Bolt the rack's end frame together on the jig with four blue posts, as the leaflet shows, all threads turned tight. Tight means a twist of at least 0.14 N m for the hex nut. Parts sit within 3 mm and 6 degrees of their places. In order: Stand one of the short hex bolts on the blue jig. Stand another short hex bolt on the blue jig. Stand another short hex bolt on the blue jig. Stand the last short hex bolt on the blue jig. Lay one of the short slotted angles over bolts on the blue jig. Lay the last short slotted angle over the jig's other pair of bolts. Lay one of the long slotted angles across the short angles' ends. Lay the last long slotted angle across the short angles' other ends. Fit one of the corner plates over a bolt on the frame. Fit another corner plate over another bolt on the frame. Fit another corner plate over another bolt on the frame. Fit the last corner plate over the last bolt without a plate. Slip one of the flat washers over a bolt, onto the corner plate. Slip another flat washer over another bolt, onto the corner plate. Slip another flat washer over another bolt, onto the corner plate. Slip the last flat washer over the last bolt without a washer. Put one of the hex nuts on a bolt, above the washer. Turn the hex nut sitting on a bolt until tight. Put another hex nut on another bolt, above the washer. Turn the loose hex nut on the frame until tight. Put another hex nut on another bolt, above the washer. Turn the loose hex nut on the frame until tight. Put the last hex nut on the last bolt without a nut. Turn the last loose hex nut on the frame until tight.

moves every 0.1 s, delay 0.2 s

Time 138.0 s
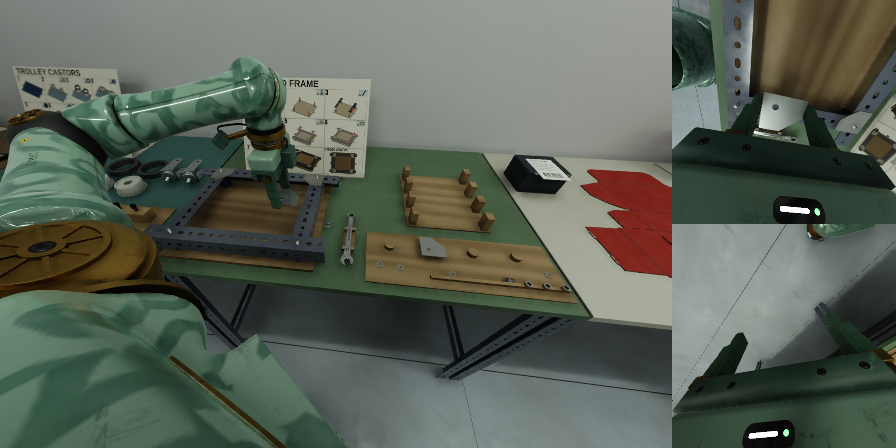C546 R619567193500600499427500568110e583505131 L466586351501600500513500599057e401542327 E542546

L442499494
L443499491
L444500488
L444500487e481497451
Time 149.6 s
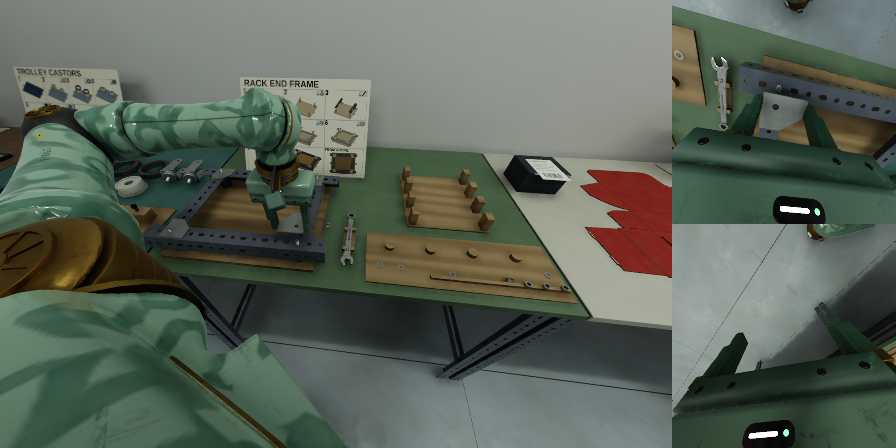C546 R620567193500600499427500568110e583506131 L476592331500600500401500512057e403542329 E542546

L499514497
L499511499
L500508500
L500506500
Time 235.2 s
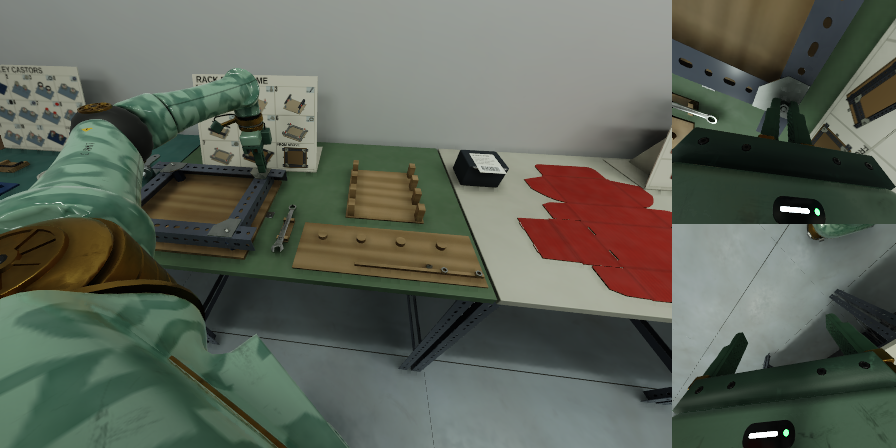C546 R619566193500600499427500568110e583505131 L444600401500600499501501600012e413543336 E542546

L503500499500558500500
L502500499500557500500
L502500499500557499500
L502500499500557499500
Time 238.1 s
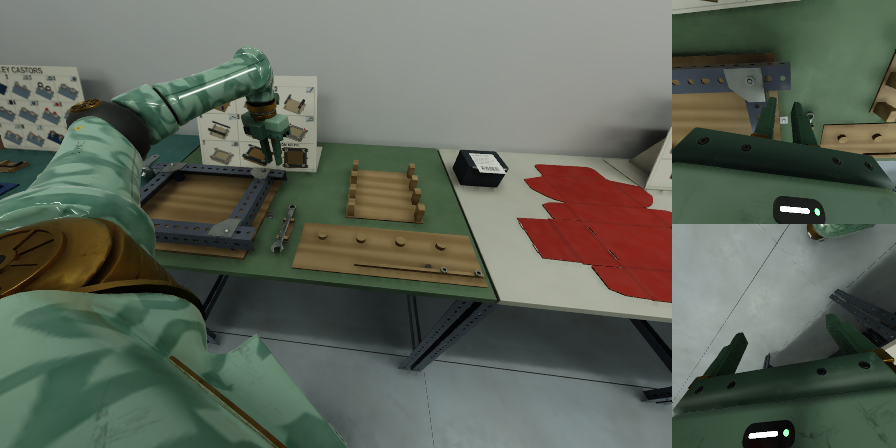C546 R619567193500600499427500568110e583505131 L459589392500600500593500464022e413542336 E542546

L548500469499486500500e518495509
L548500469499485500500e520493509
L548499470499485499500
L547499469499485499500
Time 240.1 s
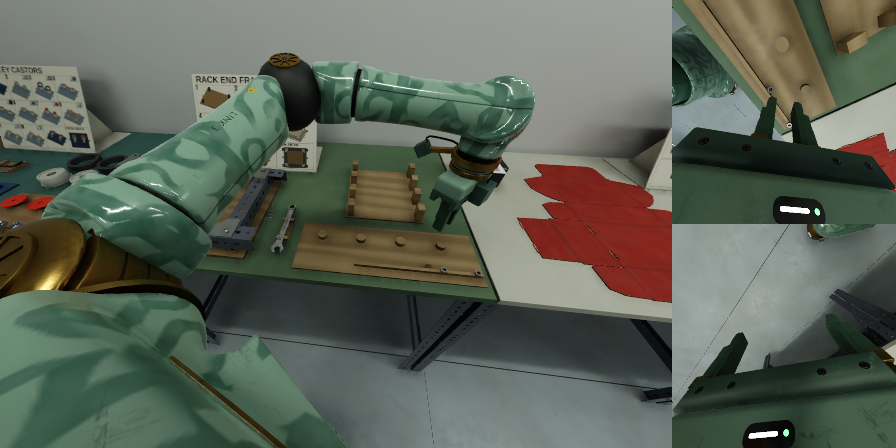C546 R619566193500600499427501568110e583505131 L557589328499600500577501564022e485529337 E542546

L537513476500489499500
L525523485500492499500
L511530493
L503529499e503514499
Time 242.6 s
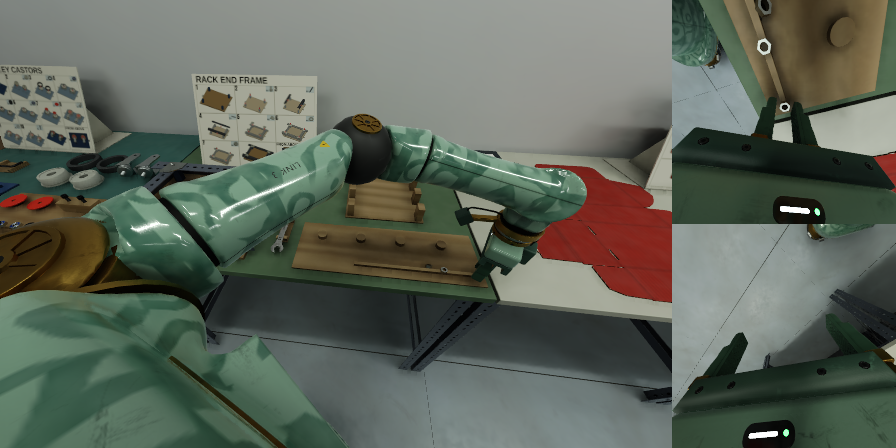C546 R619566193500600499427500568110e582505131 L578613315500600500560500580022e507543323 E542546

hold
L499499500500500500487
hold
L500500500
L500500500
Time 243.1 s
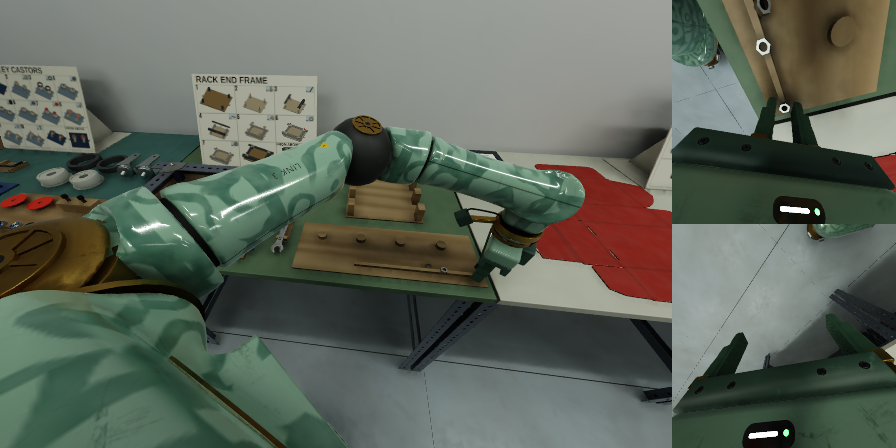C546 R619566193500600499427500568110e582505131 L578613315500600500560500580012e507543323 E542546

hold
hold
L500491500
L500482500
L499470500
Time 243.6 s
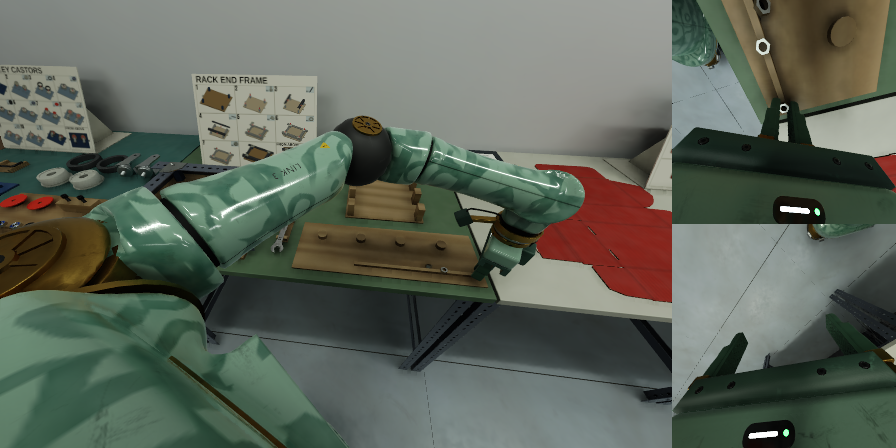C546 R619566193500600499427500568110e582505131 L578613315500600500560500580012e507543323 E542546

L499462499
L499459499
L499462499
L500471499e499480496
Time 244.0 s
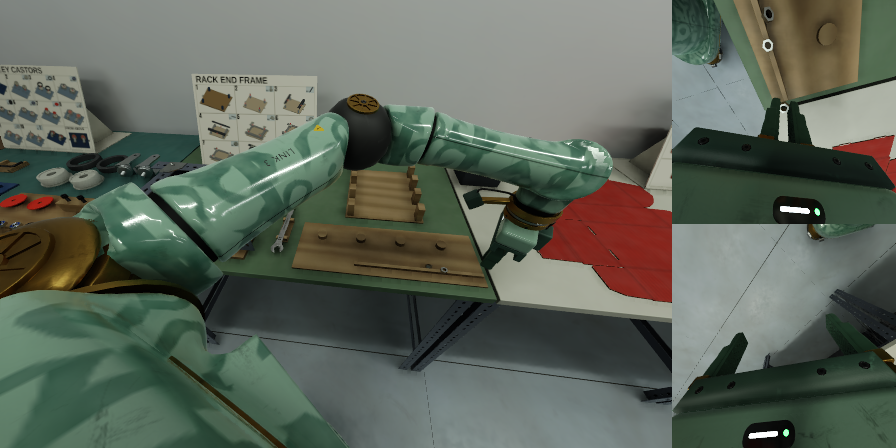C546 R619566193500600499427500568110e583505131 L578600315500600500560500580012e506537324 E542546

L500480500e499487497
L500490500e500494498
hold
hold
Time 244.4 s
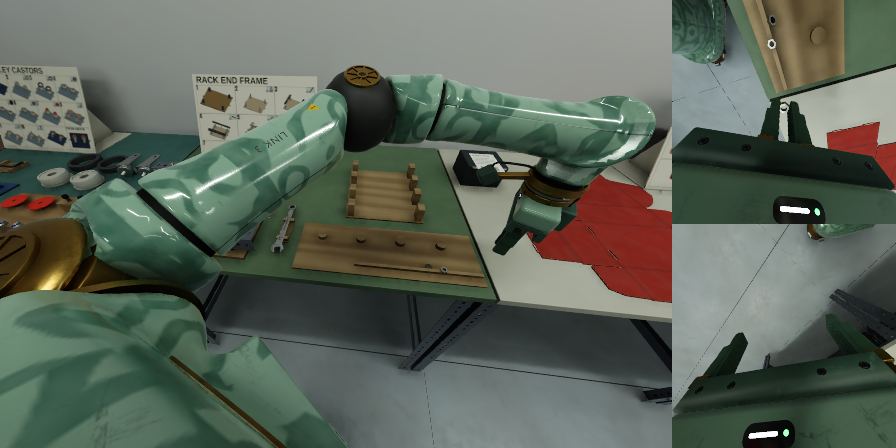C546 R619567193500600499427500568110e583505131 L578590316500600500560500580012e506529323 E542546

L499499499
B499501500
B492505500
B482513500
B474518500
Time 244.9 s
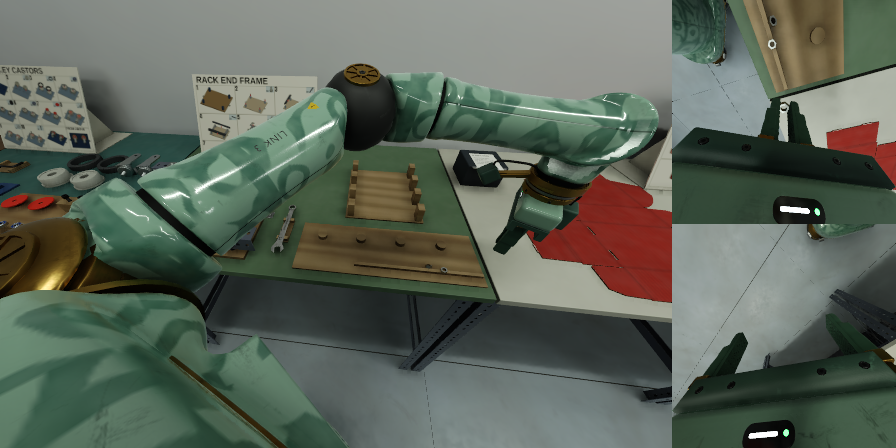C546 R619567193500600499427500568110e583505131 L578589315500600500560500580012e506529323 E542546

B474518500
B483512500
hold
hold
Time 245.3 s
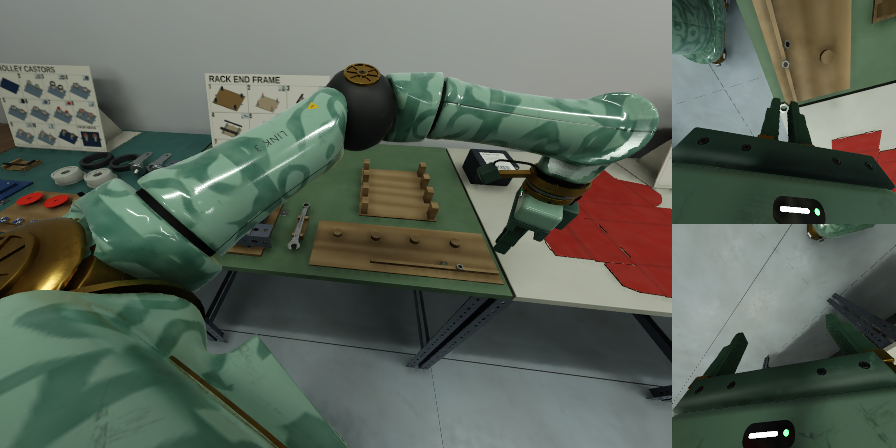C546 R620566193500600499427501568110e584505132 L579589316500600500560500580012e507529323 E542546

hold
hold
hold
hold
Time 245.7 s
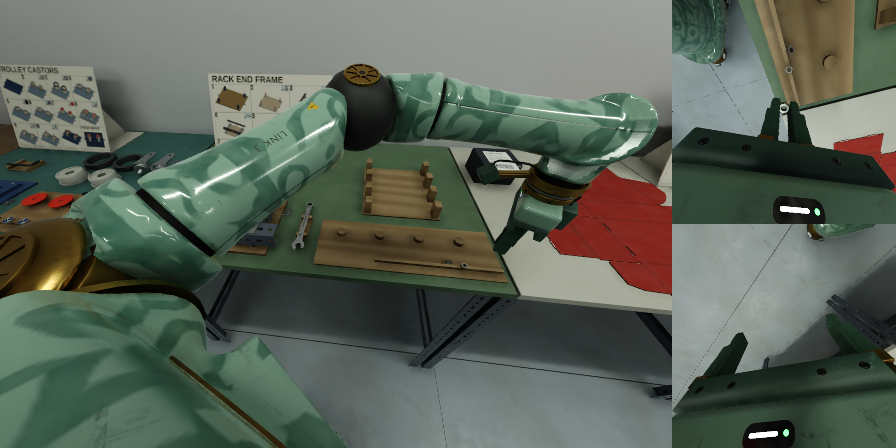C546 R619567193500600499427500568110e582505131 L578590315500600500560501580012e506529323 E542546

hold
hold
L498498500500499500500
L492495502500496500500
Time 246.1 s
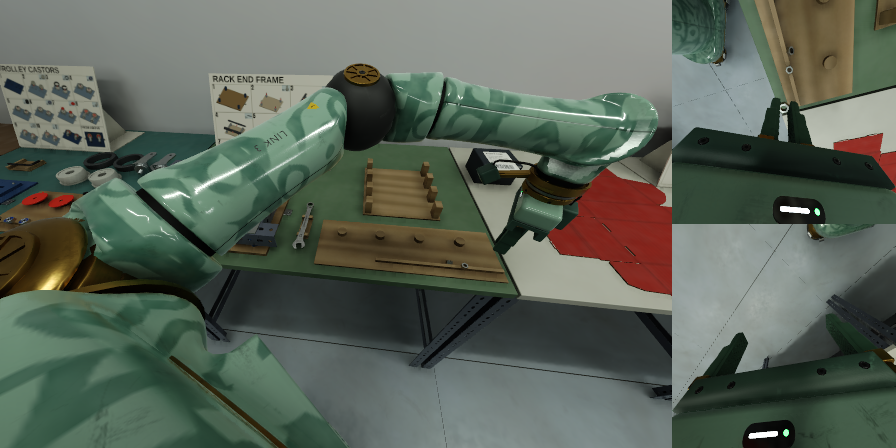C546 R619567193500600499427500568110e583505131 L578589315500600500560500580012e506529323 E542546

L484493504500492500500
L469494508500484500500
L456497511500477500500
L448499514499473500500
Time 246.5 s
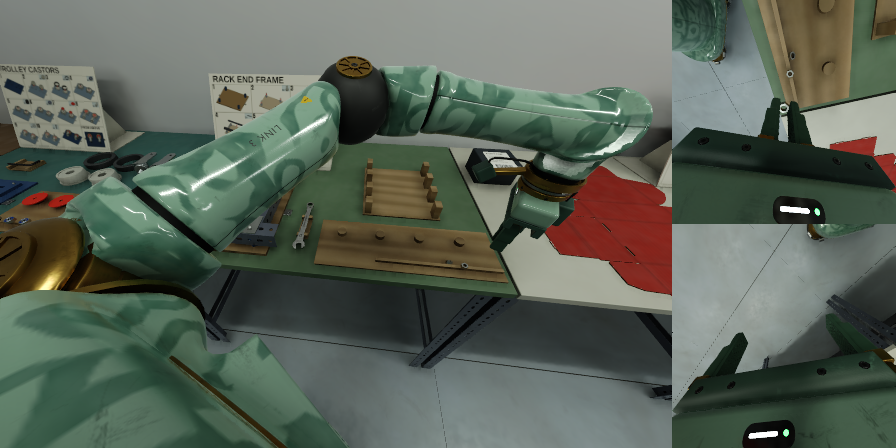C546 R619567193500600499427500568110e583505131 L575588316500600500556500583012e503527325 E542546

L446500514499471501500
L445499514499470501500
L445499514499471501500
L445500515499471501500e448487510
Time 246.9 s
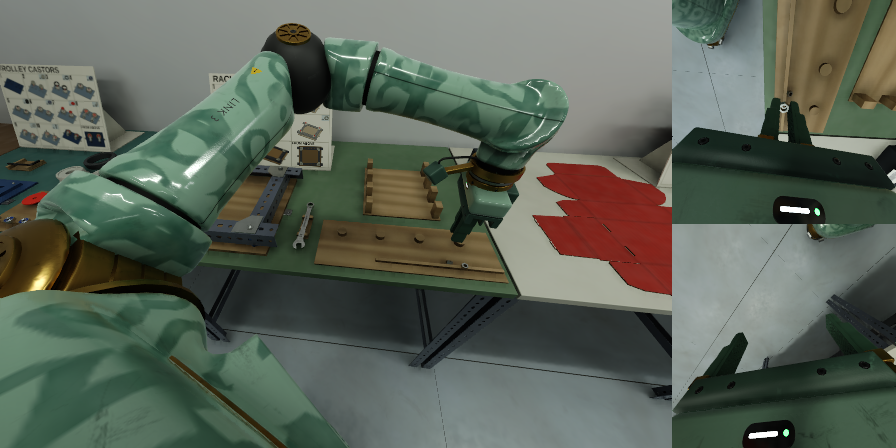C546 R620567193500600499427500568110e583505131 L556587322501600500522500598012e484521336 E542546

L445500515499470501500e449488506
L445499514500470501500
L444500513500470501500
L444499513500471500500
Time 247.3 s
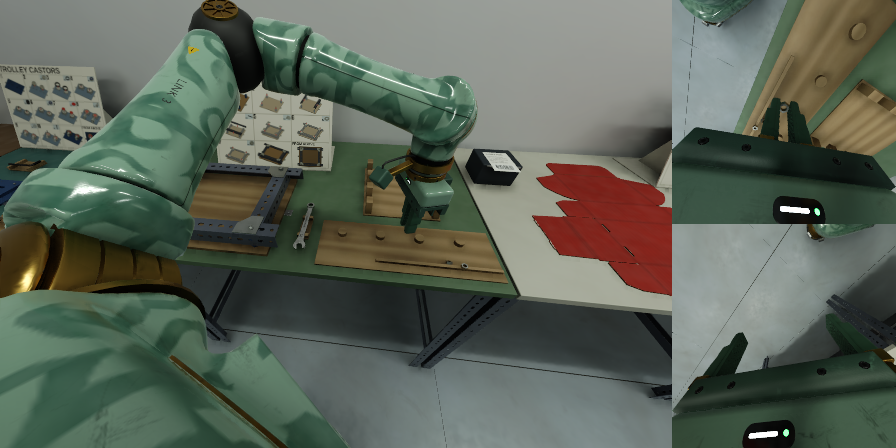C546 R620567193500600499427500568110e583506131 L533588328501600500480500598012e463516341 E542546

L444500512499471500500e442508496
L444500512499470501500e443517494
L444500511500470502500e441527492
L443500510500470501500e443534487
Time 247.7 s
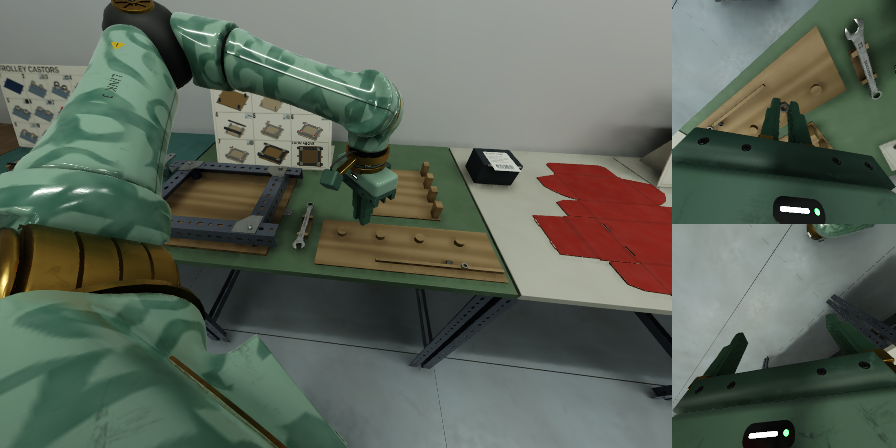C546 R620567193500600499427500568110e583505131 L510587334502600500441501581012e439516340 E542546

L443500509500470501500e442535481
L443501507500470501500e447539476
L443501506500470501500
L443500505499470501500
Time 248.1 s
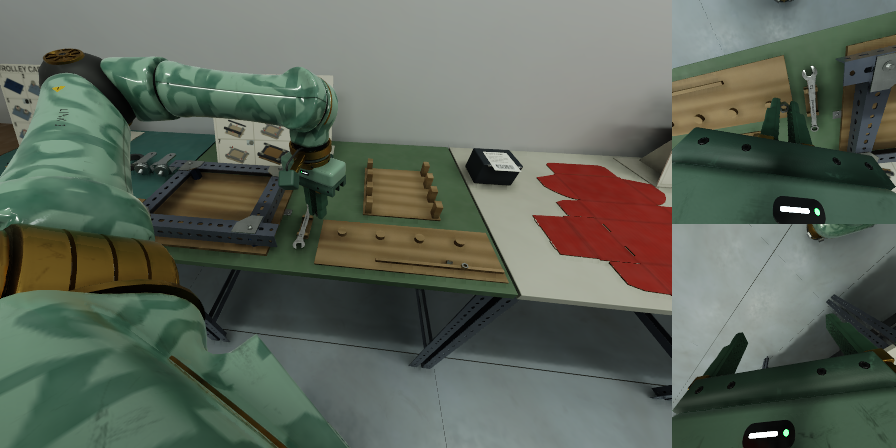C546 R620567193500600499427500568110e583505131 L487587338501600500413501549012e414529335 E542546

L443500504499471501500
L445501503500472502500
L451503503500474502500
L466508503500482502500e483512474
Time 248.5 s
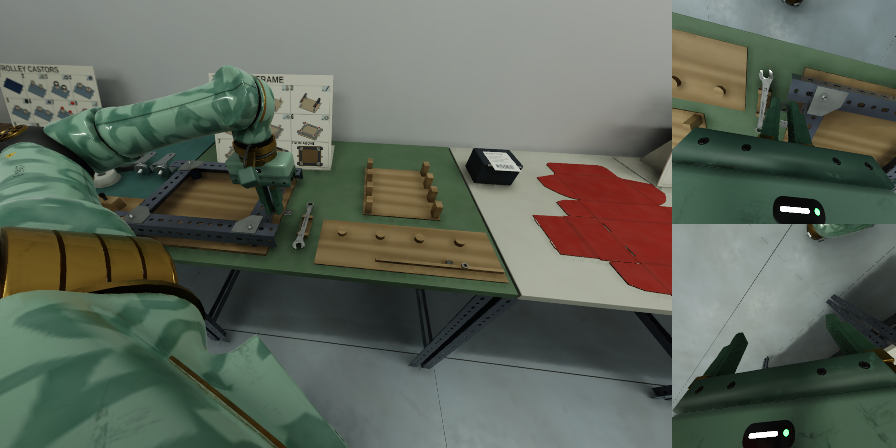C546 R619566193500600499427500568110e583505131 L464587340502600500400502509012e394548321 E542546

L482512502500491501500
L492509501500497501500
hold
hold
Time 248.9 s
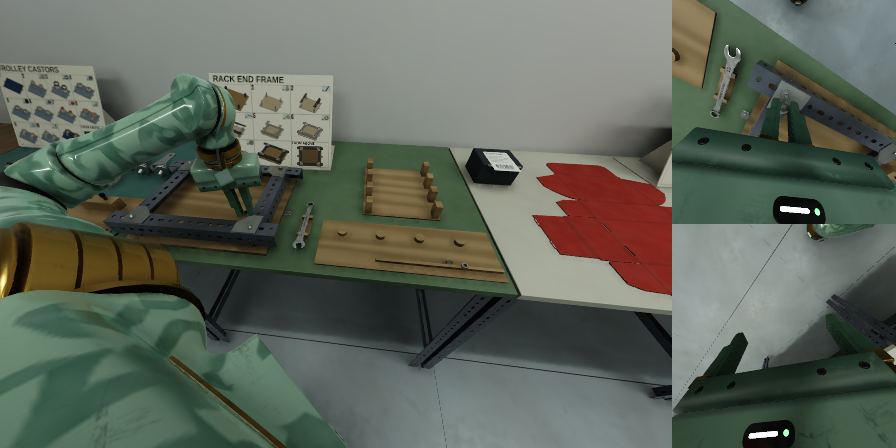C546 R619566193500600499427500568110e583505131 L450590341501600500402501483012e387556309 E542546

hold
hold
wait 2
L500506500
L500513500
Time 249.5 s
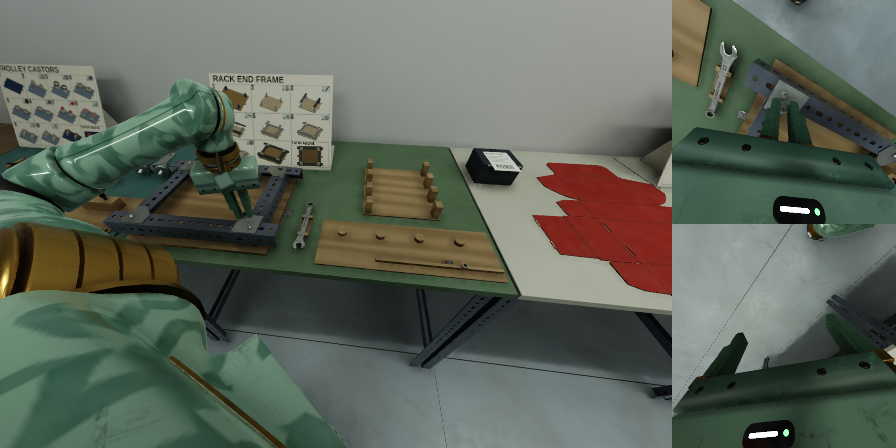C546 R619566193500600499427500568110e583505131 L449591341500600500402500482012e387556309 E542546

L500516500
L500514500
L500511500
L500507499
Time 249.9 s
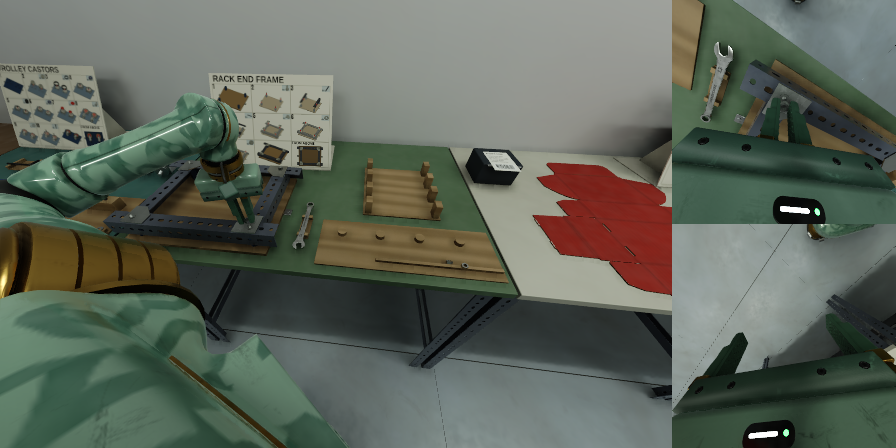C546 R619566193500600499427500568110e583505131 L449596341500600500402500482012e386557308 E542546

L499504500
hold
hold
L500495500e502501502
